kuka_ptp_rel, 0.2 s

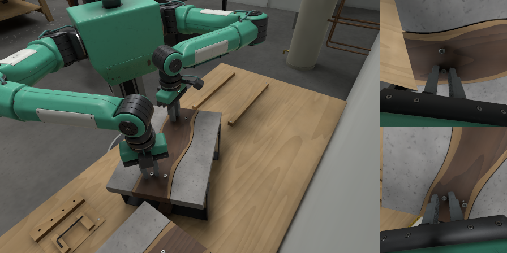R joints 103 30 -102 82 -79 86 -113, 675 -166 939, 0 0 -100, 29 96 0, 19. L joints 96 21 -88 106 -84 92 116, 504 3 940, 0 -1 -100, 51 -86 1, 18. Torso joints 535. Base. Camera 1068 -246 1471, -63 34 -69, 52 85 -5

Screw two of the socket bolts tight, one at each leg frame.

R: PTP_REL {A1 -0.74, A2 -0.03, A3 1.12, A4 -0.26, A5 -0.78, A6 0.93, A7 -21.91}
L: PTP_REL {A1 0.13, A2 -0.06, A3 -0.12, A4 -0.08, A5 0.06, A6 -0.13, A7 7.02}
